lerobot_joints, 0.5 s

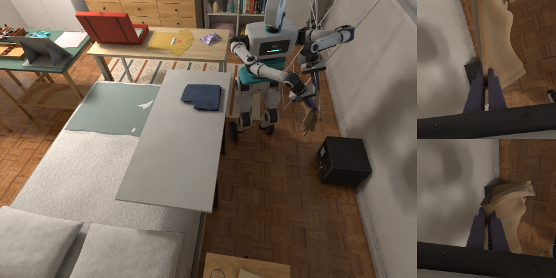R joints 97 -2 -70 28 -75 76 58, 662 77 1083, 16 64 -75, -41 -65 -64, 7. L joints 119 26 -97 98 -89 101 40, 509 161 1085, 34 29 -89, -39 -82 -42, 7. Torso joints 335. Base. Camera 1488 -615 2039, -60 6 -80, 15 99 -4
{"right_j1.pos": 97.0, "right_j2.pos": -1.8, "right_j3.pos": -70.2, "right_j4.pos": 28.0, "right_j5.pos": -74.7, "right_j6.pos": 76.4, "right_j7.pos": 57.8, "right_grip.pos": 6, "left_j1.pos": 118.6, "left_j2.pos": 26.5, "left_j3.pos": -97.1, "left_j4.pos": 98.1, "left_j5.pos": -89.5, "left_j6.pos": 101.5, "left_j7.pos": 39.5, "left_grip.pos": 5, "t1.pos": 335.0, "forward.pos": 0.0, "left.pos": 0.0, "turn_left.pos": 0.0}

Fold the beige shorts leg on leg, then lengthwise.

{"right_j1.pos": 96.9, "right_j2.pos": -1.4, "right_j3.pos": -70.2, "right_j4.pos": 28.7, "right_j5.pos": -74.7, "right_j6.pos": 76.4, "right_j7.pos": 57.9, "right_grip.pos": 4, "left_j1.pos": 118.7, "left_j2.pos": 26.1, "left_j3.pos": -97.0, "left_j4.pos": 97.8, "left_j5.pos": -89.3, "left_j6.pos": 101.7, "left_j7.pos": 39.7, "left_grip.pos": 4, "t1.pos": 335.1, "forward.pos": 4.8, "left.pos": -0.1, "turn_left.pos": -7.7}
